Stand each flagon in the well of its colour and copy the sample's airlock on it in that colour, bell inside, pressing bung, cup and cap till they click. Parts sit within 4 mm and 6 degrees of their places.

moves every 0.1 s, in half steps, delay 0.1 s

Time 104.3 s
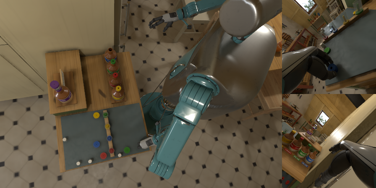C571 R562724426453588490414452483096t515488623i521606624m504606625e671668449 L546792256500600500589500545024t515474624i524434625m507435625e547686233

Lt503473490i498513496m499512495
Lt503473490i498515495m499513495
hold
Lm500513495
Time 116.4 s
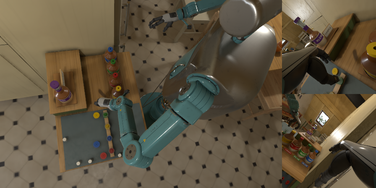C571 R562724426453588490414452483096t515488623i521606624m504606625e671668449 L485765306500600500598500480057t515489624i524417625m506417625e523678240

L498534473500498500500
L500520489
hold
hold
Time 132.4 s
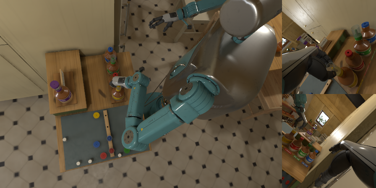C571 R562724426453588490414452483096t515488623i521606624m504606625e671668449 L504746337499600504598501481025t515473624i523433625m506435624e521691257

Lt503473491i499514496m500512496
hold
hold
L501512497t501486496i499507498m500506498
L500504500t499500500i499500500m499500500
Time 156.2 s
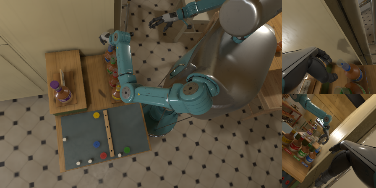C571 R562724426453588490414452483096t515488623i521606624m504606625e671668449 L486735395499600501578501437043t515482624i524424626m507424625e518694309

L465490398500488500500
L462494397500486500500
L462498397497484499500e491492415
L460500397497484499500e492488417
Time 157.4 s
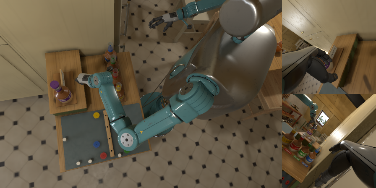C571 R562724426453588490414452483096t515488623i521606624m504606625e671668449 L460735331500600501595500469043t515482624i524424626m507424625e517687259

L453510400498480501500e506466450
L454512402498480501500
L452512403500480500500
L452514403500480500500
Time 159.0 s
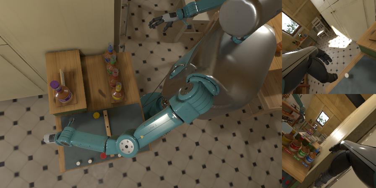C571 R562724426453588490414452483096t515488623i521606624m504606625e671669449 L424756263501600500600499508043t515482624i524424626m507424625e514681254

hold
hold
L500500500
R500510500e500508500 L500508500e500508500
R500524500e500522500 L500524500e503528501
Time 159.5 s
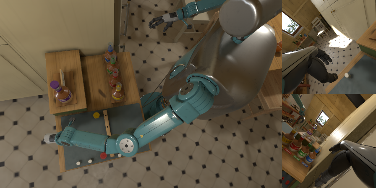C571 R562724426453588490414452483096t515488623i521606624m504606625e671669449 L424757263500600499600500508043t515482624i524424626m507424625e514681254

R500538500e498538501 L500540500e504548505
R500550500e498546501 L500552500e504556509
R500554500e497548499 L500554500e502556510
R500550500e498546501 L500550500e500552506
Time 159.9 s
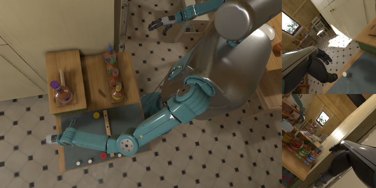C571 R562733426453588490414452483096t515488623i521606624m504606625e671678449 L424766263500600499600500508043t515482624i524424626m507424625e515692256

R500542500e498542501 L500544500e503548501
R500540500e499540503 L500540500e502548499
R500542500e500542500 L500540500e503548501
R500540500e500540500 L500540500e503548501
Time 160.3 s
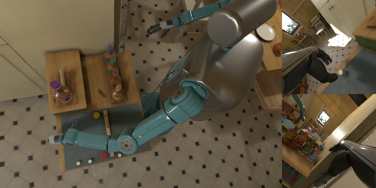C571 R562742426453588490414452483096t515488623i521606624m504606625e670685449 L424774263500600499600500508043t515482624i524424626m507424625e515700256

R500534500e501538502 L500536500e503546497
R500524500e502530504 L500524500e505544491
Re502516504 Le504526494
hold
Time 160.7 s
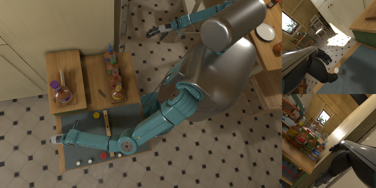C571 R562749426453588490414452483096t515488623i521606624m504606625e671693450 L424782263500600499600500508043t515482624i524424626m507424625e516711255

hold
hold
hold
L498506501i500501500
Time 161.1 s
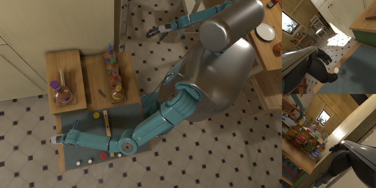C571 R562749426453588490414452483096t515488623i521606624m504606625e671693449 L424781263500600499600500508043t515482624i524424626m507424625e516711255

L501522502503500501500t500495500i500506500m500505500
L503540501
L503544501i500506500m500505500
L500534500t500496500i500506500m500505500
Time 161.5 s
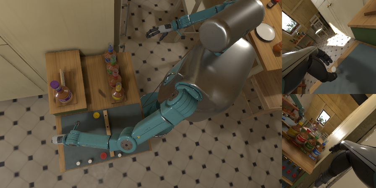C571 R562749426453588490414452483096t515488623i521606624m504606625e671693449 L424787263500600500600500508034t515478624i524430626m507429625e516712258

L501518502i500506500m500505500
L498506501t500496500i500506500m500505500
L500502500t500496500i500506500m500505500
Lt500496500i500506500m500505500
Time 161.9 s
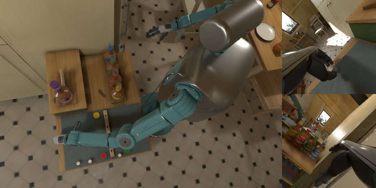C571 R562749426453588490414452483096t515488623i521606624m504606625e671693449 L424790263500600500600500508024t515475624i524437626m507435625e514713262

Lt500496500i500506500m500505500
Lt500496500i500506499m500505500
Lt500501500i500507499m500505500
Lt500497499i500502499m500501499
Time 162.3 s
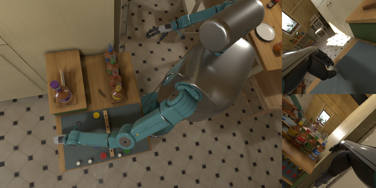C571 R562749426453588490414452483096t515488623i521606624m504606625e671693449 L424790264500600500600500508015t515472625i524443626m507440626e514713262

Lt501492498i499502499m500501499
L501492502t501486496i499503498m499502498
L504476505t501488497m499504498
L516458517500502500500i499506498m500505498
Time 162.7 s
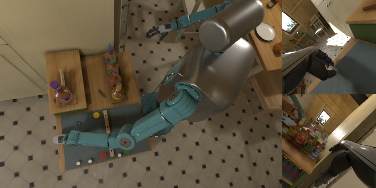C571 R562749426453588490414452483096t515488623i521606624m504606625e671693449 L424788264500600500600500508013t516470624i524443625m506440625e515713260

L530442537500506500500
L545438557500508500500
L552438570502512499500
L555442577502516499500
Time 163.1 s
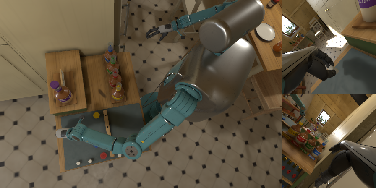C571 R562749426453588490414452483096t515488623i521606624m504606625e671693449 L433776275499600500600501502013t516470624i524444625m507440625e523712248

L557444581500518500500
L557446583499520498500
L557448583501522497500
L555450583502524499500
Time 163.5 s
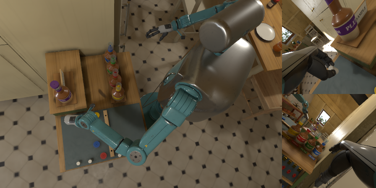C571 R562749426453588490414452483096t515488623i521606624m504606625e671693449 L445764292499600500599501488013t516470624i524444625m507440625e527710243

L554452586502524499500
L552452587499524498500
L553452588499526498500
L551454589502526499500
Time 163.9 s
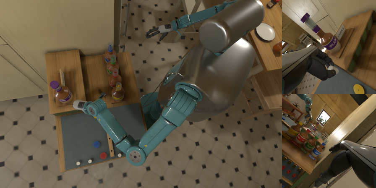C571 R562749426453588490414452483096t515488623i521606624m504606625e671693449 L455755307499600500596501473013t516470624i524444625m507440625e526710244

L551456589502526499500
L551456589499526498500
L551456589499526498500
L550456592502524499500
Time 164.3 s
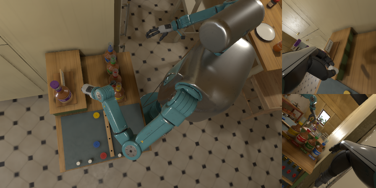C571 R562749426453588491414452483096t515488623i521606624m504606625e671693449 L466746326500600500589500455013t516470624i524444625m507440625e522712250

L550458592502524499500
L548460593500524500500
L547460593500524500500
L547462595500522500500
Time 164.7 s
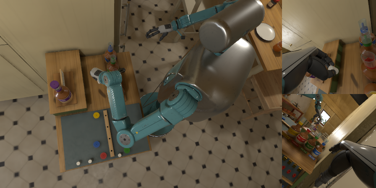C571 R562749426453588491414452483096t515488623i521606624m504606625e671693449 L478736348499600500579501439013t516470624i524444625m507440625e514716267

L547464595502520499500
L545466596502518499500
L544468599500516500500
L541476596500514500500
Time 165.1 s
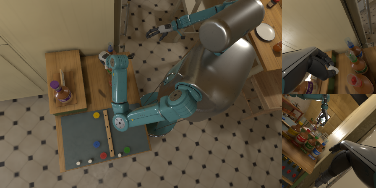C571 R562749426453588491414452483096t515488623i521606624m504606625e671693449 L487729365500600501571501430013t516470624i524444625m507440625e511717282

L537486586502510499500
L529500566502506499500
L517512541
L508514519
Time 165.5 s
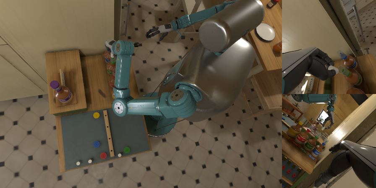C571 R562749426453588490414452483096t515488623i521606624m504606625e671693449 L494728382500600501566501425013t516470624i524444625m507440625e510716301

L502510506m499506498
hold
hold
hold
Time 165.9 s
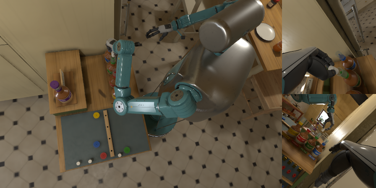C571 R562749426453588490414452483096t515488623i521606624m504606625e671693449 L494729383500600501567501425013t516470624i524444625m506440625e511717301

hold
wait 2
L499516503499500503500
L500532504498500505500
L500538504
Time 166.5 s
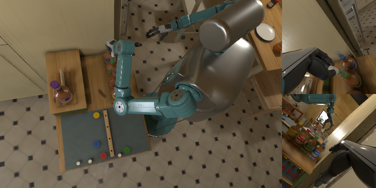C571 R562749426453588490414452483096t515488623i521606624m504606625e671693449 L494731383499600501567501425013t516470624i524444625m506440625e511717301

L500536500
L499530498
L500524500501500502500
L500518500
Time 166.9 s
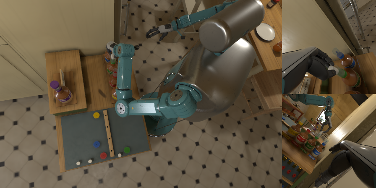C571 R562749426453588490414452483096t515488623i521606624m504606625e671693449 L494738384497600500567502425013t516470624i524444625m506440625e513720299

L500512500
L500506500
hold
hold
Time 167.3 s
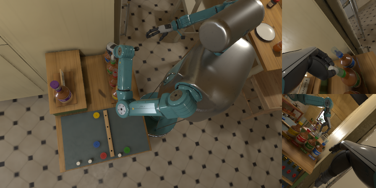C571 R562749426453588490414452483096t515488623i521606624m504606625e671693449 L494740384497600500567502425013t516470624i524444625m506440625e514721298

Lt501493499i499504499m500505498
Lt500498500i500501500m500502500
Lt500500499i500499500m500499500
Lt500501500i500498500m500498500
Lt500501500i500498500m500498500
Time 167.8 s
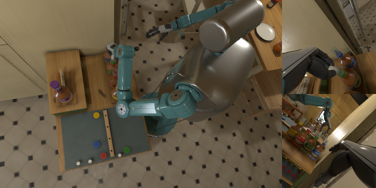C571 R562749426453588490414452483096t515488623i521606624m504606625e671693449 L494740384497600500567502425015t516472624i525443626m506439626e514721298

Lt500502500i500498500m500498500
hold
Lt500501500i500496500m500497500
Lt500499500i499494500
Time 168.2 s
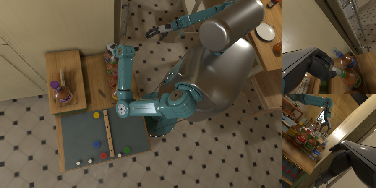C571 R562749426453588490414452483096t515488623i521606624m504606625e671693449 L494740384497600500567502425019t515473624i525441626m506437626e514721298

Lt500498500
hold
hold
L500486500t500505501i500494500m500494500
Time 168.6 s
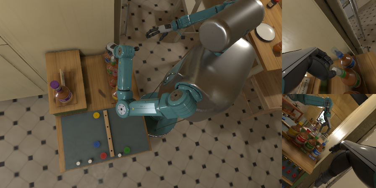C571 R562749426453588490414452483096t515488623i521606624m504606625e671693449 L494740384497600500567502425022t515472624i524435626m506435626e514721298

L498472496t500511501i500489500m500489500e486486503
L496468484t500510500
L491474467
L481484438499496498500
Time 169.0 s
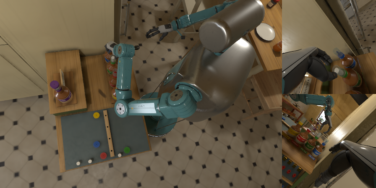C571 R562749426453588490414452483096t515488623i521606624m504606625e671693449 L494736382497600500567502425039t515480625i524426626m506426626e512719298

L474496414499490498500
L469506398500486500500
L470514394500482500500
L470518394500480500500
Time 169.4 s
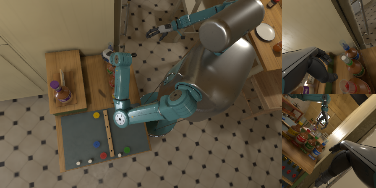C571 R562749426453588490414452483096t515488623i521606624m504606625e671693449 L489735366497600500571502430043t515482624i524424626m506424626e512718283

L470520394499478498500
L468522394499476498500
L469524396500476500500
L469524396500474500500
